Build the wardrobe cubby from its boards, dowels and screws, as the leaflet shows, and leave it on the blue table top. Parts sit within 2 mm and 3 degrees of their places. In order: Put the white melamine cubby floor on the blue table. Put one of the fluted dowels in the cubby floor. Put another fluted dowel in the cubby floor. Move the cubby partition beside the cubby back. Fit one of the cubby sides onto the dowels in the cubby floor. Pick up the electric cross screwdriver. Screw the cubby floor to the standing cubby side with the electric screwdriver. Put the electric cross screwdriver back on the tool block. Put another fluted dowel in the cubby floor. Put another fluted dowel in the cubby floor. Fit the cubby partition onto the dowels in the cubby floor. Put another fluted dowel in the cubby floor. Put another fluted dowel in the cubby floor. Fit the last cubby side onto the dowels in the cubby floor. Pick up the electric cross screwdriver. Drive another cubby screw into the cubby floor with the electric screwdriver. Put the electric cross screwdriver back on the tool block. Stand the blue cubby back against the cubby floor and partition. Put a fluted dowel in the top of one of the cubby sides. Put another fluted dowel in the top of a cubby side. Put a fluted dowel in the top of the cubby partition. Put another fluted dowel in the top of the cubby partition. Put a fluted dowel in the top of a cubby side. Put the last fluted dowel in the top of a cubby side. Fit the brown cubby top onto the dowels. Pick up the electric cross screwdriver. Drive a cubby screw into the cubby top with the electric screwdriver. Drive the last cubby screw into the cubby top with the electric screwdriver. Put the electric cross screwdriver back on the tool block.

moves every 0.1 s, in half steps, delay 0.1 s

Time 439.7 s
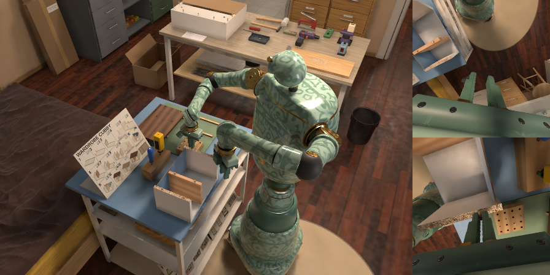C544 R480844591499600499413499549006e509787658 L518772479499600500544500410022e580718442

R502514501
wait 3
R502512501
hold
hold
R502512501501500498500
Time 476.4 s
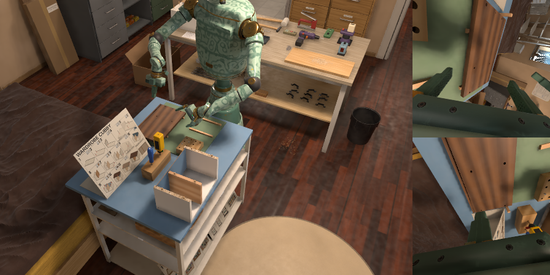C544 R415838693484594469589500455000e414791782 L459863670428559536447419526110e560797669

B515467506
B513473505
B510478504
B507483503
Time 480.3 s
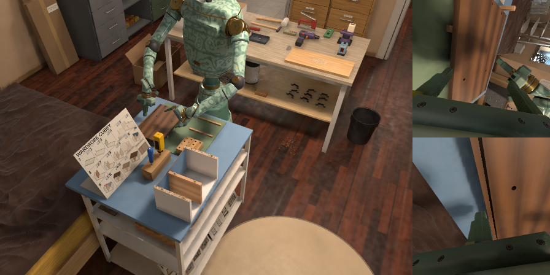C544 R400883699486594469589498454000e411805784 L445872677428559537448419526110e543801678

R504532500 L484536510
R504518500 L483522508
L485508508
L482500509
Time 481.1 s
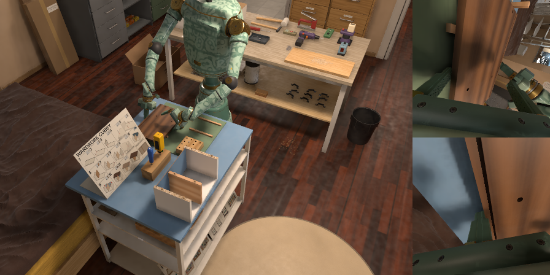C544 R400889699485594470589499454000e415806781 L439880680429561535445421527110e532806684

L476472518
L480462515
L484460515
L486462511
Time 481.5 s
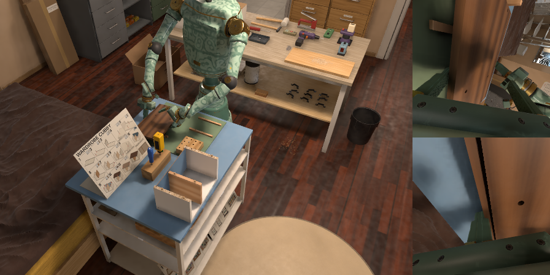C544 R399889699485594470588499453000e415806781 L436875681429561536446420527110e532804682

L486462511
L486462511
L486462511
L489464510
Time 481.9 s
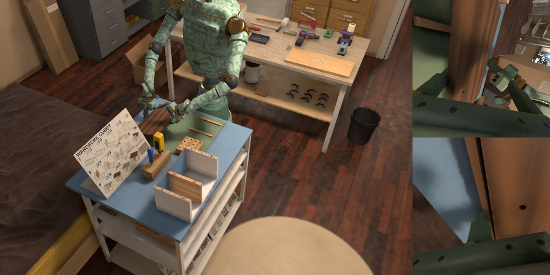C544 R400889699485594470588499453000e416806780 L433867682428560536446420527110e534800678

L491466509
L493476506
hold
hold
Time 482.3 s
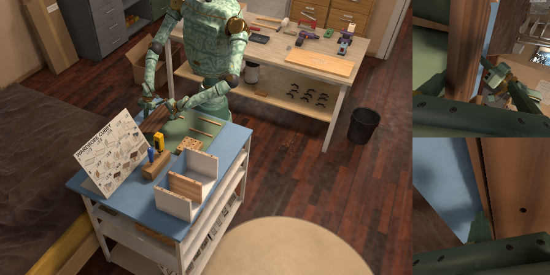C544 R400889699485594470589499454000e416806780 L432863683428559536447419526110e535798677

L498496504500500500460
L498496504500500500460
L501496503499500502460
L501498503501502503460
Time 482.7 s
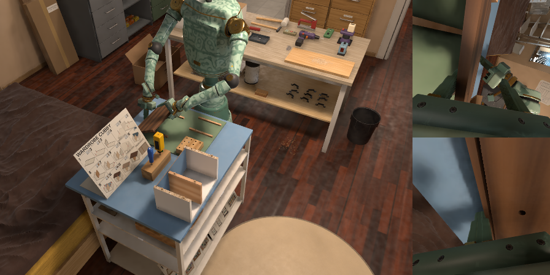C544 R400889699485594470589499454000e416806781 L432863683428559536447419526068e535798677

L502498501500502500460
L499498502500500500461
hold
hold
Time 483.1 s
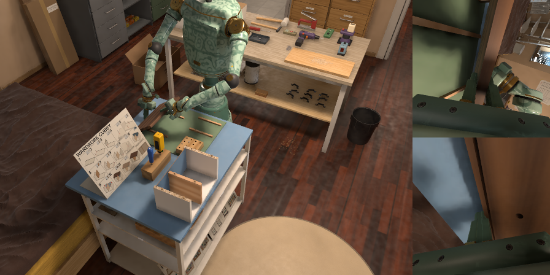C544 R400889699485594470589499453000e415806781 L433864683429560536446420526016e535798677

hold
hold
R497478501 L501470507
R489456506 L505448509502502505500
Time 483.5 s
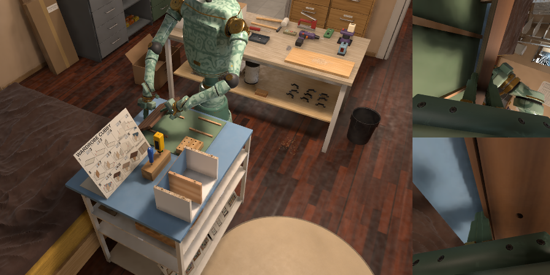C544 R400888699485594470589499453000e415806781 L433863683429561536445421527016e534797676

R482446509e459484525 L509442509498514499500
R481442513500496500500e457480526 L512446503490524489500
R477440520500480500500 L510450498484530482500
R473440529501464498500 L510452493482534478500
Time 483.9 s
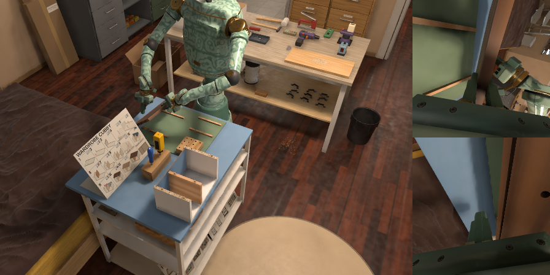C544 R396876701486594469590499457000e407804786 L435852684439568541444427538016e535789671

R474444536503454499500 L511454496479536479500
R473448538503450499500 L511454496476536480500
R473450538503450499500 L511454496474534481500
R473452538503450499500 L509454495471534482500
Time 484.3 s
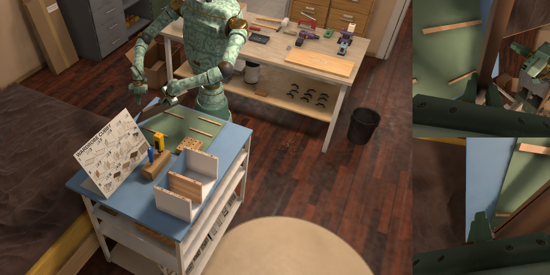C544 R389863710499594467600499495000e395796799 L438842683469586540448450569016e522770667

R471450537501450498500 L511454496470536484500
R473450538501450498500 L512456497471536486500
R472450540502450501500 L513458495472538489500
R472448540502450501500 L512458493471540491500
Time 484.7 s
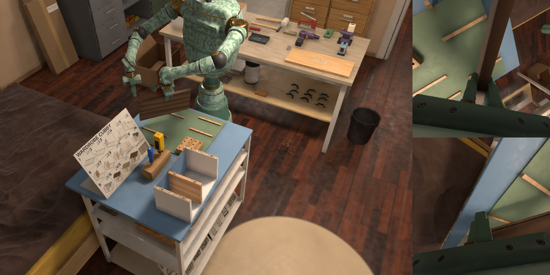C544 R384853717510594468596499528000e391792804 L440835682489596527464471589016e515760668

R472450540503452499500 L513462491472540494500
R472450540503452499500 L514464489474542494500
R472450542500450500500 L516468485477544498500
R472450542500450500500 L517472483479546501500
